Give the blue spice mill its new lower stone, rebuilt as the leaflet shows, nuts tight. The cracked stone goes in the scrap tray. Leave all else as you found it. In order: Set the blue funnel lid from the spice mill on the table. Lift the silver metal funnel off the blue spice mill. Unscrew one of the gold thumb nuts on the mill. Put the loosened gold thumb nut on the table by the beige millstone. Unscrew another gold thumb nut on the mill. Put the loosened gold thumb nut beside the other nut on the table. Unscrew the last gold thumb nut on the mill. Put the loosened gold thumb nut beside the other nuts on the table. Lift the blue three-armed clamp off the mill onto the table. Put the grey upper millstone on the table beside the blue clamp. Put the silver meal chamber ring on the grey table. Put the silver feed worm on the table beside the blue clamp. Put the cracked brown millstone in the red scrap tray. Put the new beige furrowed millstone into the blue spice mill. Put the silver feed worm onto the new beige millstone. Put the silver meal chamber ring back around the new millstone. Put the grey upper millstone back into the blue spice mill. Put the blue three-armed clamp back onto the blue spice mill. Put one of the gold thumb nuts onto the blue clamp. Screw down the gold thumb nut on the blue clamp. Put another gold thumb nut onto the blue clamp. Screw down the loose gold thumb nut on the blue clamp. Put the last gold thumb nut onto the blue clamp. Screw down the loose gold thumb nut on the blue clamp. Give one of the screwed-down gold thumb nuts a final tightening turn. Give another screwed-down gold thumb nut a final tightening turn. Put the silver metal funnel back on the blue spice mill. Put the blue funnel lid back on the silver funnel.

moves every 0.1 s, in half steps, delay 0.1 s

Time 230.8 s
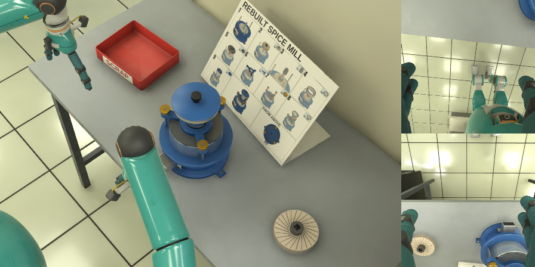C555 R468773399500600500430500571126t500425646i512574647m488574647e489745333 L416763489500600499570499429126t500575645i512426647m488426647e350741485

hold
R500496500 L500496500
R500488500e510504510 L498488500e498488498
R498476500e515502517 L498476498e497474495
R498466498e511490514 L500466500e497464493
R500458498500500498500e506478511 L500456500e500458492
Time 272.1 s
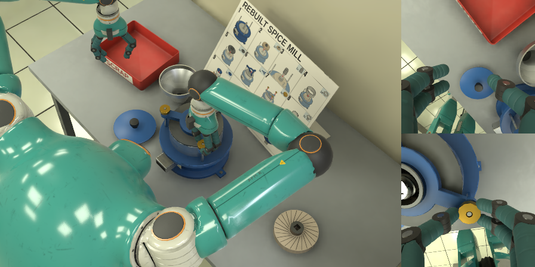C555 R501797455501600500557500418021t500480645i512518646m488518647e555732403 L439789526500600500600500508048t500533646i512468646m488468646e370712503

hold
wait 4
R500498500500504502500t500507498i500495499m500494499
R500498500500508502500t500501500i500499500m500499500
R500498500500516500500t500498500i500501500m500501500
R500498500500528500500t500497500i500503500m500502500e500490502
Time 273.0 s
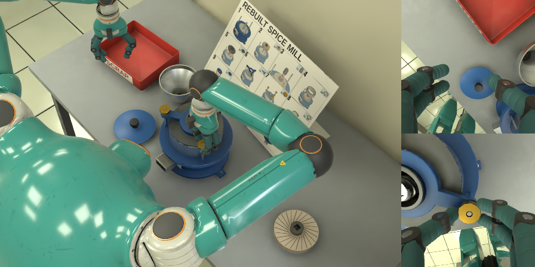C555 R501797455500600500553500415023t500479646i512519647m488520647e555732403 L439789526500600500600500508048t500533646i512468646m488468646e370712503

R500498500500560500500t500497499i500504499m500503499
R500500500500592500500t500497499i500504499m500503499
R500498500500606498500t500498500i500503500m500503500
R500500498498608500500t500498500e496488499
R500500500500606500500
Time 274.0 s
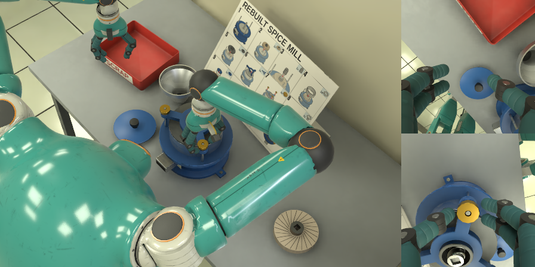C555 R501797455500600500407500464033t500474645i512524646m488524647e554728403 L439789526500600500600500508048t500533646i512468646m488468646e370712504

R500500498500608498500
R500498498500608500500
R500500500500608500500e498488500
R500500500500608500500
R500500500500608500500
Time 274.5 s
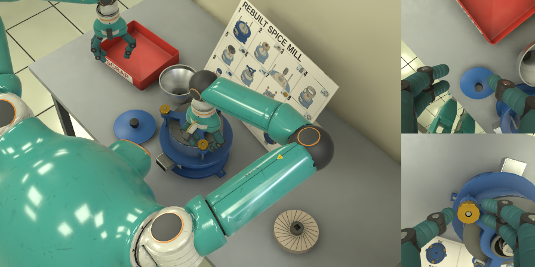C555 R501797455500600500415500553033t500474645i512525646m488525647e554725403 L439789526500600500600500508048t500533646i512468646m488468646e370712504

R500500500500608500500e496486499
R498500500500608500500
R498498500500608500500
R500502500500608500500e496488501
R500500500500606500500
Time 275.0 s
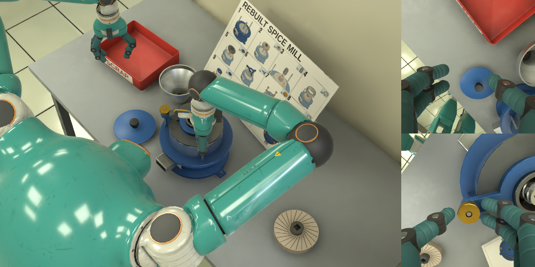C555 R501797455500600500512500599033t500474645i512525646m488525647e553722403 L439789526500600500600500508048t500533646i512468646m488468646e370712503

R498498500500608500500
R498500500500608500500e496484501
R500500502500608500500
R500500502500608500500
R500498500500606500500e492484500
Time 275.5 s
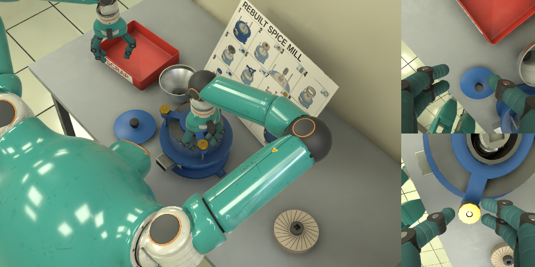C555 R501797455500600500591500541033t500474645i512525646m488525647e552718403 L439789526500600500600500508048t500533646i512468646m488468646e370712504

R500500500500598500500
R500500500500564500500
R500502500
hold
R500500500500500500500
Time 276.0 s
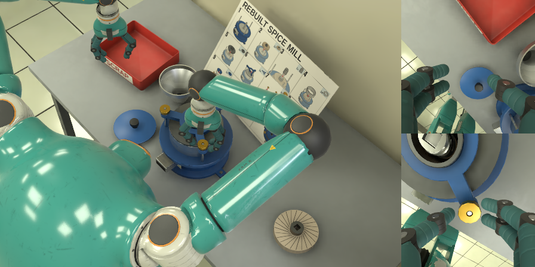C555 R501797455500600500599500484033t500474645i512525646m488525647e551716403 L439789526500600500600500508048t500533646i512468646m488468646e370712504

hold
Rt500503500i500496500m500495500
R500500500500496500500t500504500i500495500m500494500
R500502500500492500500t500504500
R500502500500490500500t500504500i500495500m500494500
R500500500500490500500t500504500i500495500m500499499
R500500500500490500500t500501500i500499500m500497499
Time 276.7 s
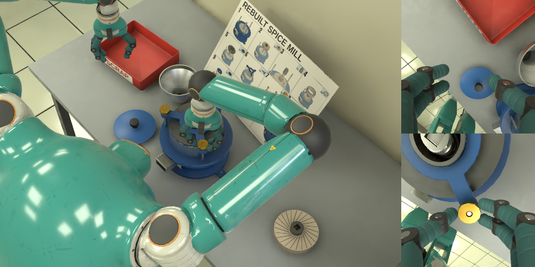C555 R501797455500600500599500488025t500478645i512520647m488520647e551716403 L439789526500600500600500508048t500533646i512468646m488468646e370712504

R500500500500484500500t500506498i500495498m500494498
R500500500500450500500t500510496i500492497m500490497
R500500500500412500500t500508497i500493498m500493498e504508501
R500500500500394500500t500509497i500493498m500492498
R500498500500392500500
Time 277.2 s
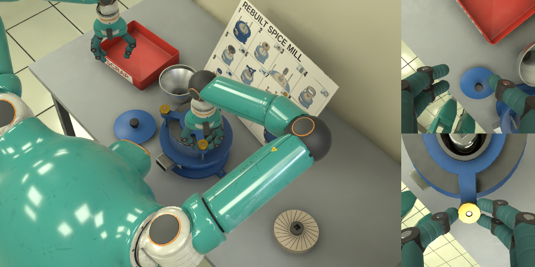C555 R501797455500600500598500518022t500480645i512519646m488518647e551718403 L439789526500600500600500508048t500533646i512468646m488468646e370712504

R500498500500390502500t500509497i500492498e505512497
R500500500500390502500t500510497m500491497
R500500500502392500500
R500500500500392500500t500512496i500491497m500490497e504510499
R500500500500392500500
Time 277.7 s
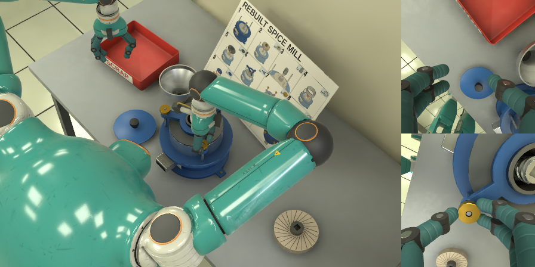C555 R501797455500600500525500597022t500480645i512519647m488518647e553722403 L439789526500600500600500508048t500533646i512468646m488468646e370712503

R500500502500392502500
R500500500500390502500e504510501
R498500500500392500500
R498500500500392500500
R498500500500392500500
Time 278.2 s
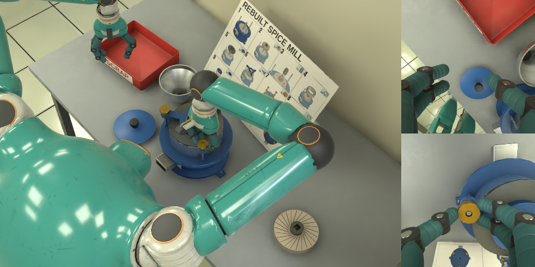C555 R502797455500600500429500571021t500480645i512518646m488518647e554724403 L439790526499600500600501508048t500533646i512468646m488468646e370712504

R500500500500392500500e500506500
R500500500500392500500
R498500500500392500500
R500500500500392502500
R500498500500390502500e502506500
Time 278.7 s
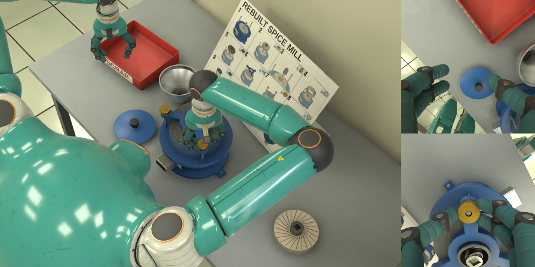C555 R501797455500600500403500476021t500480645i512518646m488517647e554728403 L439789526500600500600500508048t500533646i512468646m488468646e370712504

R498500500500392500500
R498500500502394500500
R500498500502392500500e500506500
R500500500500392500500
R500500500500392500500
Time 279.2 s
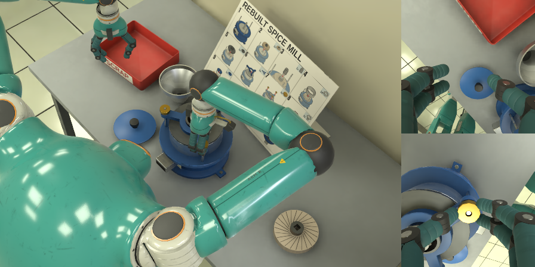C555 R501797455500600500472500404021t500480645i512518646m488517647e555730403 L439789526500600500600500508048t500533646i512468646m488468646e370712504

R500500500500392500500e500504500
R500500500500400500500
R500498500500438500500
R500500500500478500500
hold
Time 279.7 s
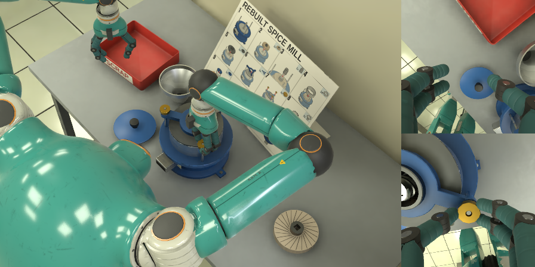C555 R501797455500600500556500417021t500480645i512518646m488517647e555732403 L439789526500600500600500508048t500533646i512468646m488468646e370712504

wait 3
R500500502
hold
hold
R500500502502504500500t500506498i500495499m500495499
R500500500502510500500t500499500i500499500m500499500
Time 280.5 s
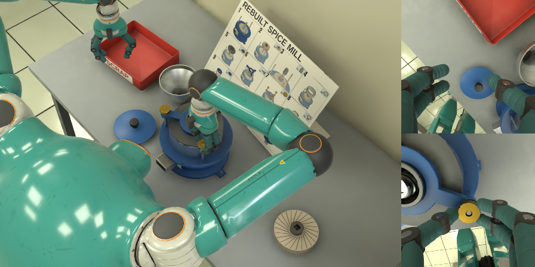C555 R501797455500600500557500418021t500480645i512519646m488518647e555732403 L439789526500600500600500508048t500533646i512468646m488468646e370712504

R500500500500516500500t500498500i500501500m500501500
R500502502500528500500t500497500i500503500m500502500
R500502502500560500500t500497500i500504500m500504500
R500500500500592500500t500497500i500504500e498490500
R500500498498604500500t500499500
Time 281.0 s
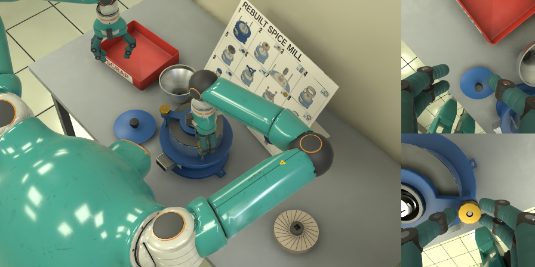C555 R501797455500600500523500403029t500476645i512522647m488521647e555732403 L439789526500600500600500508048t500533646i512468646m488468646e370712504

R502500500500606500500t500499500m500503499
R502502500500606500500e500490500
R502500498500606500500
R500498498500608500500
R500498500500608500500
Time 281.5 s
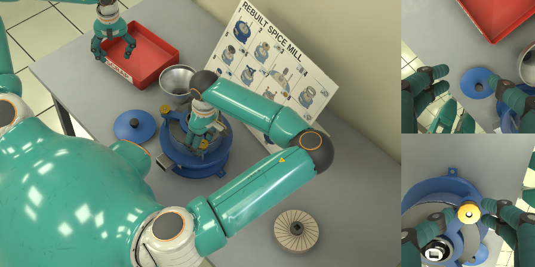C555 R501797455500600500429500429033t500475645i512524647m488524646e555729403 L439789526500600500600500508048t500533646i512468646m488468646e370712504

R500500500498608500500e496488501
R500502500498606500500
R500500500500606500500
R500502498500606500500e498490498
R500500498500608500500
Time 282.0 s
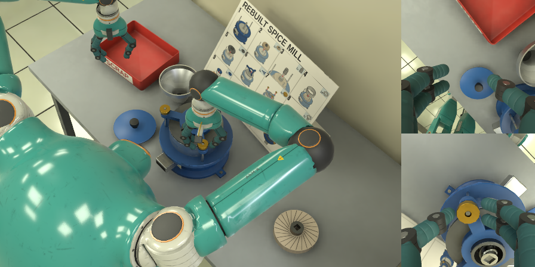C555 R501797455500600500401500513033t500475645i512524647m488525646e554727403 L439789526500600500600500508048t500533646i512468646m488468646e370712504

R498500500500608500500
R498500500498606500500
R500500500498606500500e496484501
R500500500500606500500
R498500500500606500500
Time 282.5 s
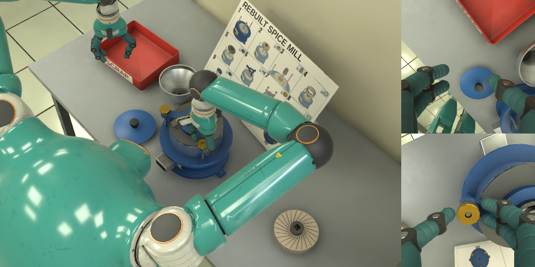C555 R501797455500600500470500595033t500475645i512524647m488525646e553724403 L439789526500600500600500508048t500533646i512468646m488468646e370712504

R500500498500608498500
R500500500500608498500e496484501
R498500502500606500500
R498500502500608500500
R500500500500608500500e494486501
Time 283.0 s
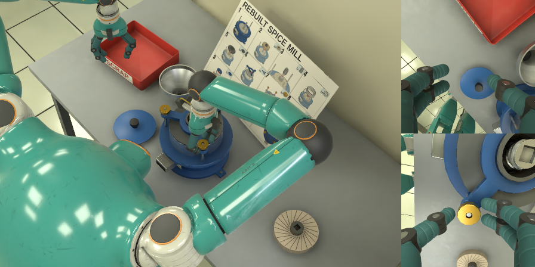C555 R501797455500600500565500576033t500475645i512524647m488525646e552720403 L439789526500600500600500508048t500533646i512468646m488468646e370712504

R500500500500608500500
R500500500500608500500
R500500500500600500500e494486501
R500500500500560500500
R500500500500522500500
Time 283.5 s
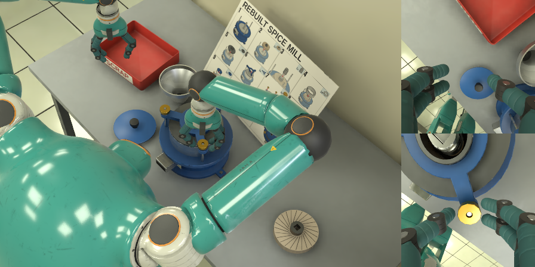C555 R501797455500600500600500490033t500475645i512524647m488525646e551717403 L439789526500600500600500508048t500533646i512468646m488468646e370712504

hold
hold
R500498500500496500500t500504500i500495500m500496500
R500498500500492500500t500505500i500494500m500495500
R500500500500490500500
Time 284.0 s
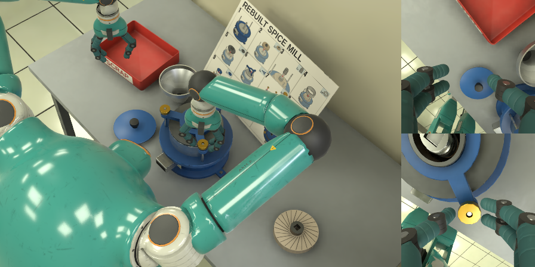C555 R501797455500600500599500487032t500475645i512524647m488524646e551716403 L439789526500600500600500508048t500533646i512468646m488468646e370712504

R500500500500490500500t500505500i500494500m500495500
R500500502500490500500t500499500i500499499m500495500
R500500500500484500500t500501500i500498499m500499500
R500500500500450500500t500506498i500494498m500497499
R500500500500412500500t500511497i500491498m500495498
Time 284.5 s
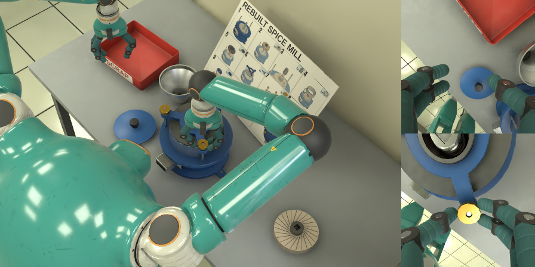C555 R501797455500600500600500503024t500478646i512520647m488519647e551717403 L439789526500600500600500508048t500533646i512468646m488468646e370712503

R500500500500396500500i500491497e504510501
R500500500500392500500m500494498
R500500500500392500500t500511496i500490497m500493498
R500500500500392502500e505510497
R500500500500392502500t500513495i500489497m500491497
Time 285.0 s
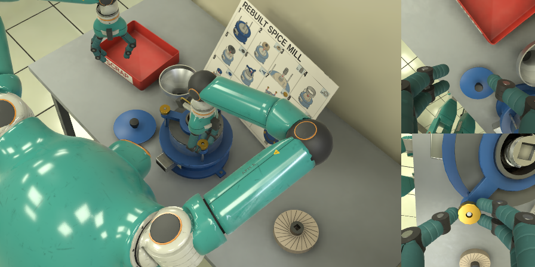C555 R501797455500600500551500586022t500480646i512519647m488519646e552721403 L439789526500600500600500508048t500533646i512468646m488468646e370712504

R500500502500392500500
R500500502500394500500
R502500502502394502500e504508499
R500500502502390502500
R500498502500392500500
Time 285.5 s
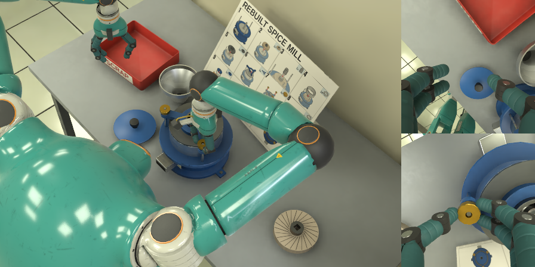C555 R501797455500600500454500589021t500480645i512518647m488518646e554724403 L439789526499600500600500508048t500533646i512468646m488468646e370712504

R500498502500392500500
R500500502500390500500e500506500
R500500502502392500500
R500500502502392500500
R500500502500392500500
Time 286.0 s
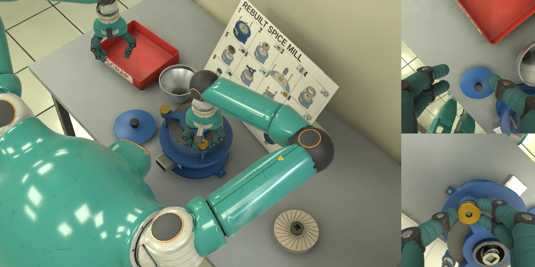C555 R502797455500600500400500505021t500480645i512518647m488518646e554727403 L439789526500600500600500508048t500533646i512468646m488468646e370712503

R498498502500392500500e499504504
R498500502500392500500
R498500502500392500500
R498500502500392500500
R498500500500392500500e500504500
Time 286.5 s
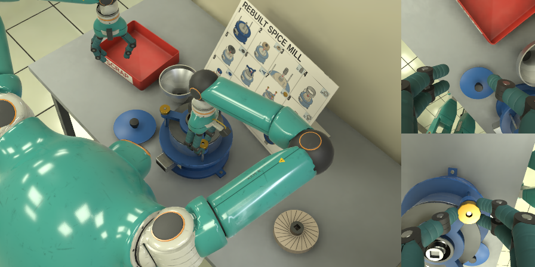C555 R501797455500600500444500417021t500480645i512518647m488518646e555729403 L439789526500600500600500508048t500533646i512468646m488468646e370712504

R498500500500392502500
R498500500500394502500
R498500500502394500500
R498498500502398500500e500502500
R500498500500438500500
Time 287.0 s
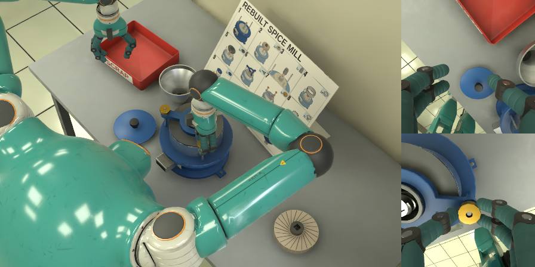C555 R501797455500600500541500409021t500480645i512518647m488518646e555732403 L439789526500600500600500508048t500533646i512468646m488468646e370712504

R500500500500478500500
hold
hold
R500500500500504500500t500510496i500492497m500494498
R500500500500510500500t500503499i500497499m500498499
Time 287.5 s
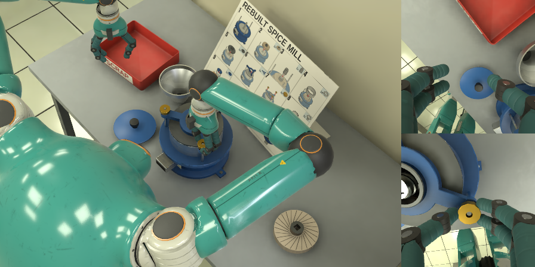C555 R501797455500600500558500418021t500480645i512518647m488518646e555732403 L439789526500600500600500508048t500533646i512468646m488468646e370712504

R500500500500518500500t500499500i500501500m500501500
R500500500500530500500t500498500i500502500m500502500
R500500500500564500500t500497500i500503500m500503500
R500500500498598500500t500496500i500504500m500504500e498490502
R500500500498610500500m500503500
